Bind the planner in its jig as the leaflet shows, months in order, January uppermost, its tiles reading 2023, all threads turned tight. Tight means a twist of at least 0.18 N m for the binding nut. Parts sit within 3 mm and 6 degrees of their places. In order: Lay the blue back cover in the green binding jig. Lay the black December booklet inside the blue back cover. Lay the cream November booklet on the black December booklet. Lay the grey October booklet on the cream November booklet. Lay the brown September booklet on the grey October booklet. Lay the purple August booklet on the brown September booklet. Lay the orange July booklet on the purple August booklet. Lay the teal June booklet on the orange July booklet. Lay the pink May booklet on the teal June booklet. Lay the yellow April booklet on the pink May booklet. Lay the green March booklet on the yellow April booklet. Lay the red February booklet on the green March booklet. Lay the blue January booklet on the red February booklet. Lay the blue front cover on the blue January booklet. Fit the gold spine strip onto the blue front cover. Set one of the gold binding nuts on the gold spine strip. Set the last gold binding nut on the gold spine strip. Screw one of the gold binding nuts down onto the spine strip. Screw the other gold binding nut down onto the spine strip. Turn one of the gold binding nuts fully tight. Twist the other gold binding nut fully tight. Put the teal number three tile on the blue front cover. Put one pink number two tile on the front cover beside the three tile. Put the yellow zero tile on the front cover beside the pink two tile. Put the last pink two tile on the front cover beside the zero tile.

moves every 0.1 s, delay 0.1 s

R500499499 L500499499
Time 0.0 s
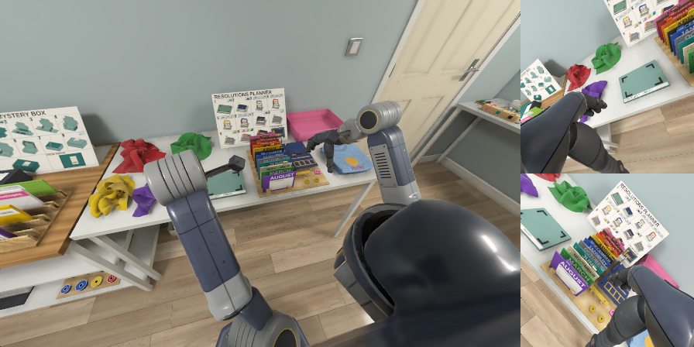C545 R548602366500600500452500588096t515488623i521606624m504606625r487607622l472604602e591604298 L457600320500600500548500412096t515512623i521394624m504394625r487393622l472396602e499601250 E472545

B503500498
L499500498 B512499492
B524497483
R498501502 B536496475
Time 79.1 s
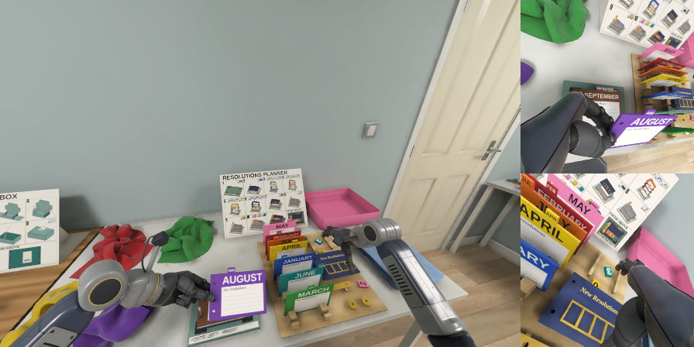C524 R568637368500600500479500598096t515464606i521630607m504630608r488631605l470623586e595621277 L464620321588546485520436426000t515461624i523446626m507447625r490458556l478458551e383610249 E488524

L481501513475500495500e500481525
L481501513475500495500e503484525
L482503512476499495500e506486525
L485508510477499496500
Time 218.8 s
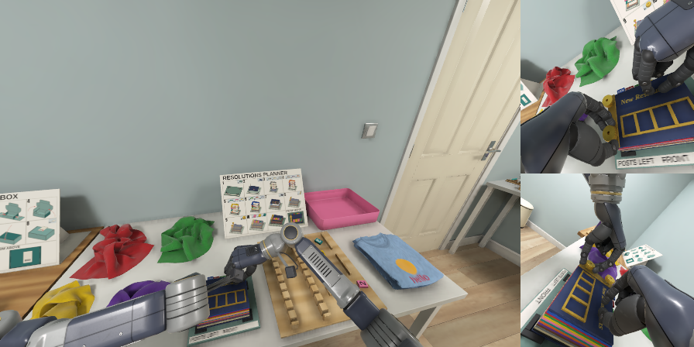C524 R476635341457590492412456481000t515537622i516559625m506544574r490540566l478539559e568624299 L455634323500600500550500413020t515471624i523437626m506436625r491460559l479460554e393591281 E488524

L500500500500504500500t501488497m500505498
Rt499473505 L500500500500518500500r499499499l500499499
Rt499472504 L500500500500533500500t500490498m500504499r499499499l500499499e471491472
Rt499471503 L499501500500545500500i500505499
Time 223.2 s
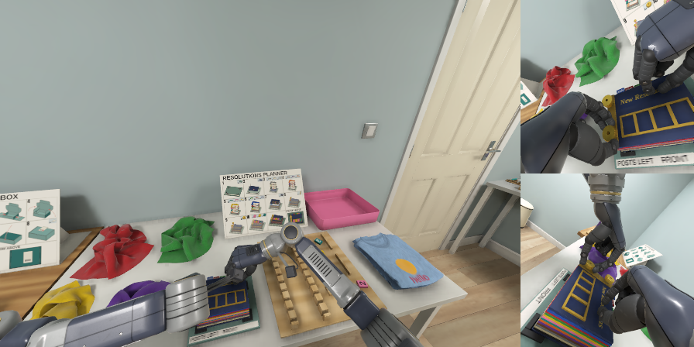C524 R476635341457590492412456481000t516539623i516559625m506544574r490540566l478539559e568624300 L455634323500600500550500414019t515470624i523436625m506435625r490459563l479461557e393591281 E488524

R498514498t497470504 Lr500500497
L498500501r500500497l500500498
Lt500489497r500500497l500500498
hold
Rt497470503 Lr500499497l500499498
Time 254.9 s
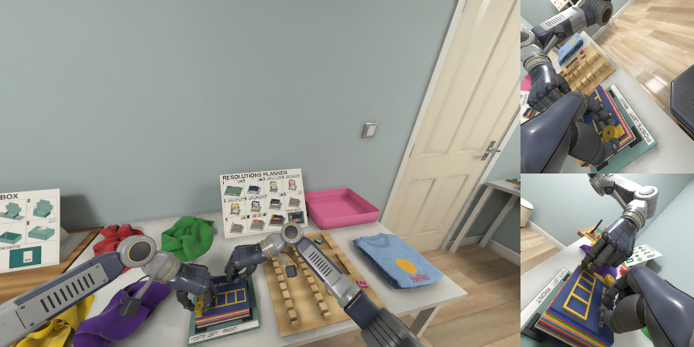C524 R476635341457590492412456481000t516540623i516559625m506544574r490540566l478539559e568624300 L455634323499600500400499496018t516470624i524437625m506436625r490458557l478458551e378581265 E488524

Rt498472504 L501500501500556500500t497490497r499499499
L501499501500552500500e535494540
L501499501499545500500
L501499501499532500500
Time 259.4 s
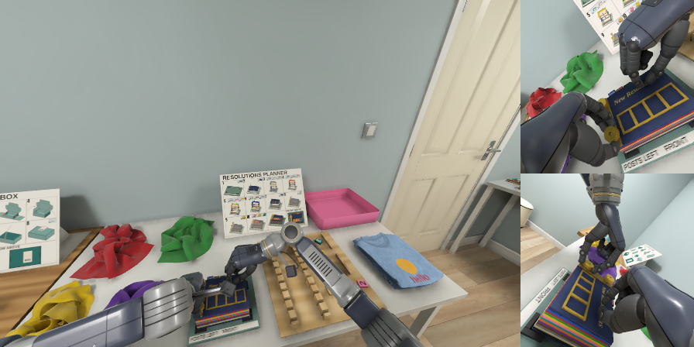C524 R476635342457590492412456482000t516539623i516559625m506544574r490540566l478539559e568624300 L454634323500600500526500403021t515473625i524438626m506438625r490460566l479461560e386592273 E488524

Ll501500497
Li499508497m499510496r500500497l501500497
Rt498470504 L500500500500506500500r500500497
L500501500500526500500l500500498
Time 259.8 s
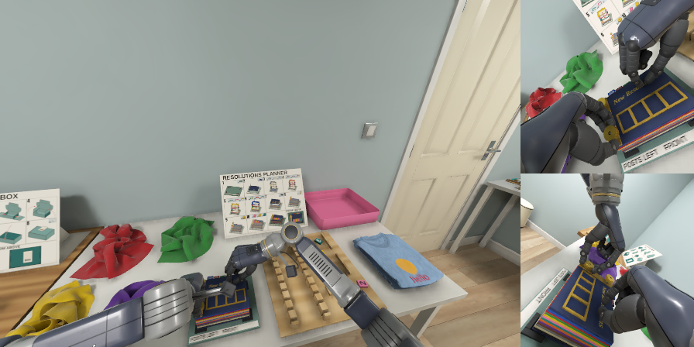C524 R476635341457590492412456482000t516539623i516559625m506544574r490540566l478539559e568624300 L455634323500600500525500403018t515471624i524438625m506439625r490460563l479461557e387592273 E488524

L500501500499543500500r500500497l500500498e472486464
Rt498469503 L500500500499546500500t501481494i498508498l500500498e475476468
Rt498469503 L500501500500543499500t500479493i498510497m500511496r500499497l500499498e482475475
L500501500500541499500t499475491i498513496m500512495l500499498
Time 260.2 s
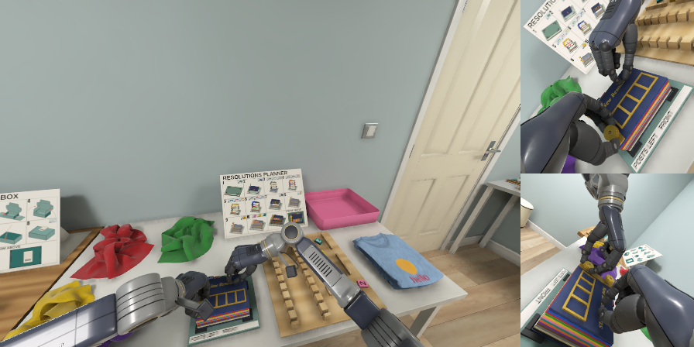C524 R476635341457590492412456481000t515539623i516559625m506544574r490540566l478539559e569624300 L455635323499600499473499404017t517470624i524437625m505440625r490460560l479460554e378586262 E488524

Rt498470504 L500500500500539499500r500499498
Rt498471504 L500501500500538499500r500499498l500499498
L500500500500539500500t498476491
L501500500500541500500e510520514
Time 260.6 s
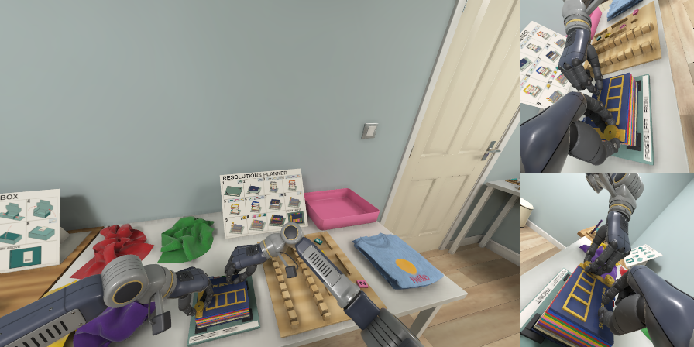C524 R476635341457590492412456481000t515538622i516559625m506544574r490540566l478539559e568624300 L454635323500600500424500436016t518470624i524437625m505440625r490459557l478459552e375581258 E488524

Rt498472504 L501501500500544500500t497476491r500498499l500499500
L500501500500549500500
L500501500500553500500t497479493i497511497m500511496e525500539
Rt499473504 L501501500500555500500t496482494i498510497m500509496
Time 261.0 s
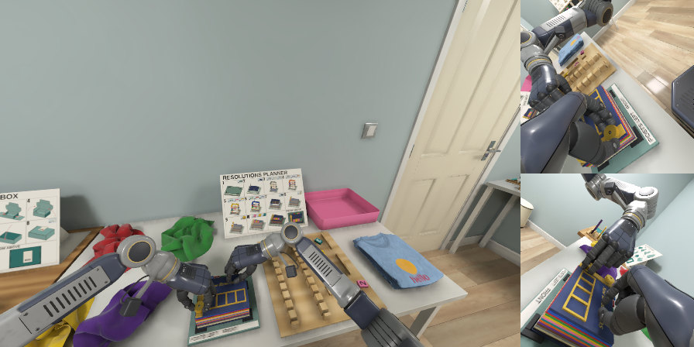C524 R476635341457590492412456481000t515538622i516559625m506544574r490540566l478539559e568624300 L455634323500600500400500497016t517470624i525437625m505440625r490457556l478458551e381588267 E488524

L501500500500551501500t497480493i498511496m500511495
L500500500500532501500t497477492i498513496m500512495e521492525
Rt499474504 Lt497475491
Rt499474505 Li498512496m500512495
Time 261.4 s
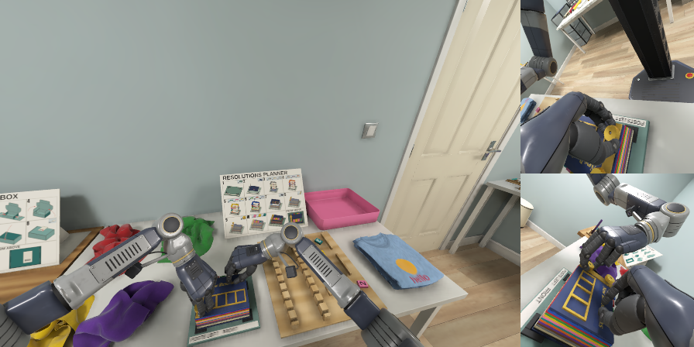C524 R476635341457590492412456482000t515539622i516559625m506544574r490540566l478539559e568624299 L455634323500600500421500561017t517470624i524438625m505440625r490457556l478458551e392586281 E488524

L499500500500500500500m500512494
hold
Rt499474504 Lt498481494i498509497m500509496
Lt499494498i499503499m500503499
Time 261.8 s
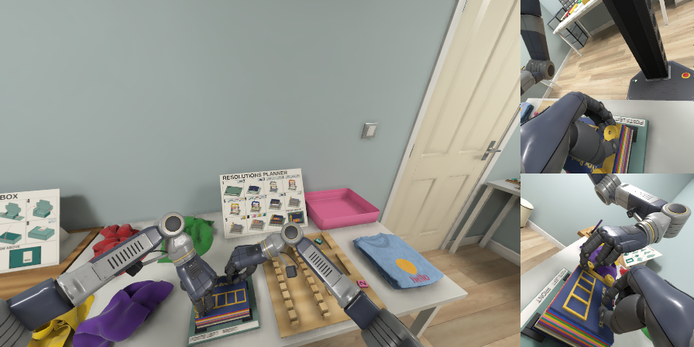C524 R476635341457590492412456481000t515540622i516559625m506544574r490540566l478539559e568624299 L455634323500600500422500562018t516471624i524437625m505439626r490457556l478458551e392585282 E488524

Lt500501500i500499500m500499500
Lt500502500i500498500m500498500
Lt500503500i500497500m500497500
Lt500504500i500496500m500496500
Lt499505500i500495500m500492500r500502504l501502503
Lt499502500i500497500m501494500l500501503
Lr500502507l500501504
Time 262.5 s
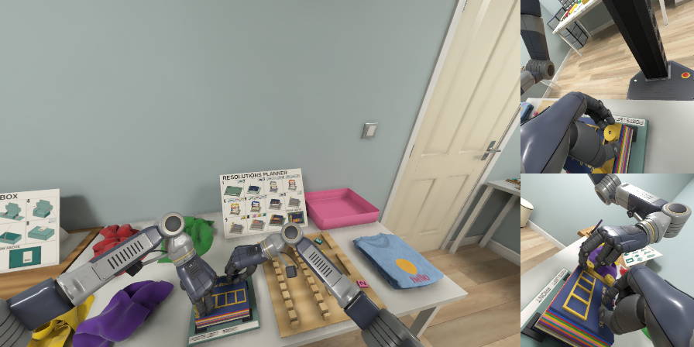C524 R476635341457590492412456482000t515540622i516559625m506544574r490540566l478539559e568624299 L455634323500600500422500562028t516475624i524432626m505434626r490457556l478458552e392585282 E488524

Lm501500500r500500504l500501502
Rt499474505 L500499500500497500500m500501499r500500503l501502504
L500494500500482500500r500500502l501501504
L500489500500466500500e478500476
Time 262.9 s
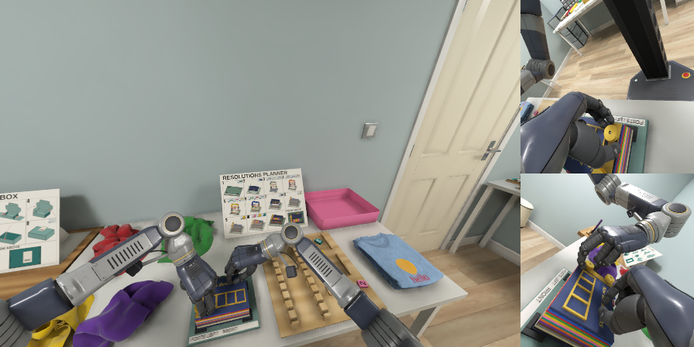C524 R476635341457590492412456482000t516540622i516559625m506544574r490540566l478539559e568624299 L455634323500600500421500561031t516476624i524431626m506430626r490459563l478460556e392585281 E488524

L499488502500459500500r500500502e475498471
L498489504500458500500r500500502l500500501e478497472
Rt499473504 L498494508500458500500e481495474
L497498512500457500500r500501501e485493478
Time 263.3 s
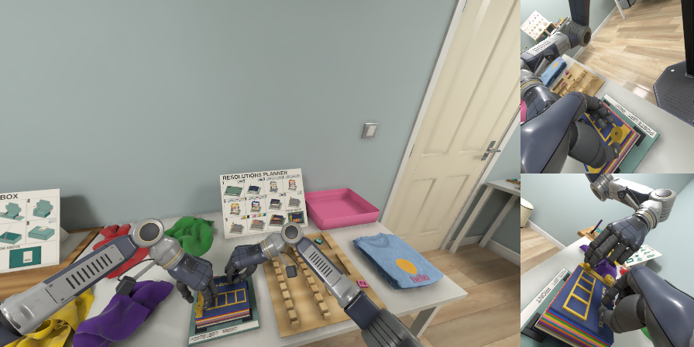C524 R476635341457590492412456482000t515540623i516559625m506544574r490540566l478539559e569624299 L455629324499600500400499508030t516476624i524431626m506431625r490459565l479461559e382584270 E488524

Rt499472504 L497500513500457499500e488490482
L497500513501458499500e491485487
Rt498471504 L497500513501459500500
L497500513500459500500e500491502
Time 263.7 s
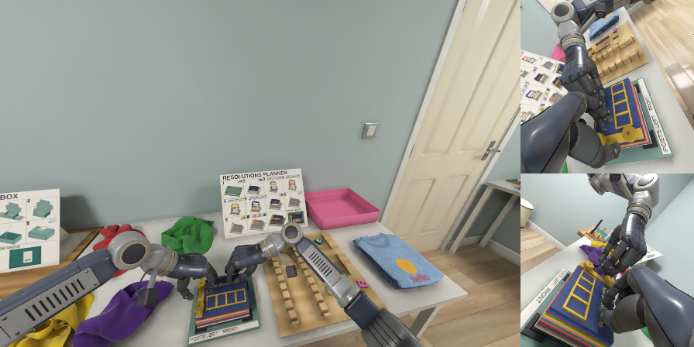C524 R476635341457590492412456481000t515539623i516559625m506544574r490540566l478539559e568624299 L453629330500600500416500446030t516476624i524431626m506431625r490460566l478461559e377580262 E488524

L498500513500459500500e504501508
Rt498470504 L498500513500459500500e508501515
L497501513500459500500e513499522
L497504511500458500500e519501528
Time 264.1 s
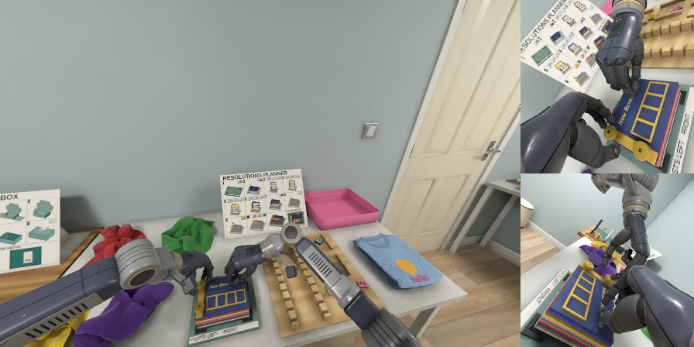C524 R476635341457590492412456481000t515539623i516559625m506544574r490540566l478539559e568624299 L452629335500600500463500407030t516476624i524431626m506431625r490460566l478461559e378578266 E488524

Rt498469503 L498508507500457501500e522504531
L499511503500457501500e527507533
L500511501500464501500e526509528
L500509501500474501500t499498500i500503500m500502500e520506520
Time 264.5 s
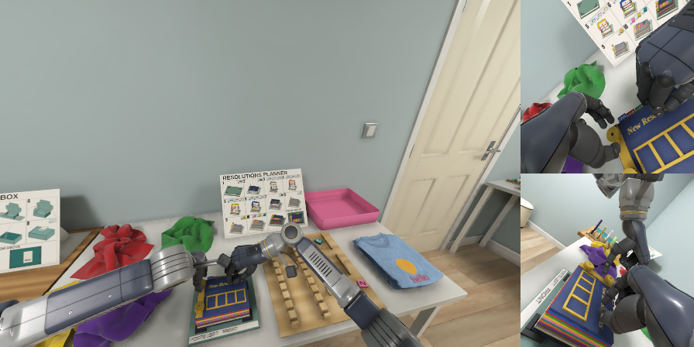C524 R476635341457590492412456482000t515539623i516559625m506544574r490540566l478539559e568624300 L452631339501600500526500404030t516476624i524431626m506431625r490460566l478461559e387579278 E488524

Rt498470504 L500506500500485501500t499495500i500506500m500504500
L499502499499494501500
Rt498471504 Lt500495500i500505500m500504500
Lt500499500i499501500m500499500
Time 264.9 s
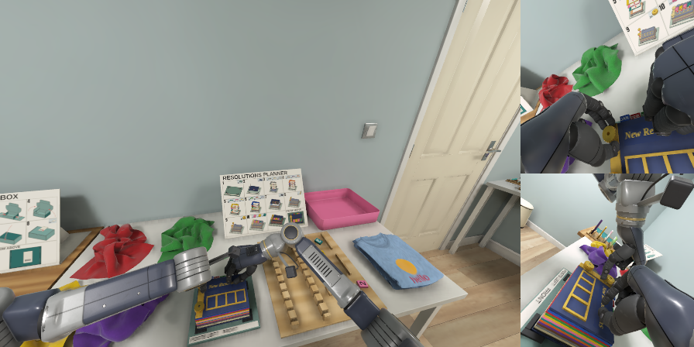C524 R476635341457590492412456481000t515539622i516559625m506544574r490540566l478539559e568624299 L452634339500600500550500413023t515473624i524435626m506434625r490460566l478461559e393581284 E488524

Rt499472504 Lt501494498i499503499m500501499r500500499l500500499
L500501500500500500500t501490497i499505498m500503498r500500497l501500497
Rt499473505
Lt501490497i499505498m500504499r500500497
Rt499473505 Li499505499r500500497l501500498
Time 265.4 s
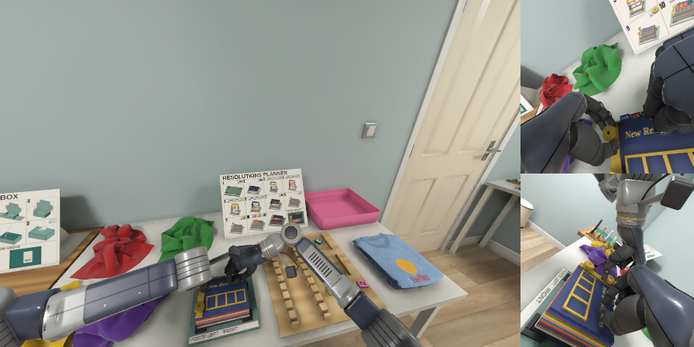C524 R476635341457590492412456481000t515539622i516559625m506544574r490540566l478539559e568624299 L452634339500600500550500414019t515471624i524437625m506436624r490460563l479461557e393581284 E488524

Lt501492498i499504499m500503500l500500498
Lm500502500r500500497l500500498
Lr500500497l500500498
L499500501500501500500l500499498
Rt499472504 L499500501500513500500
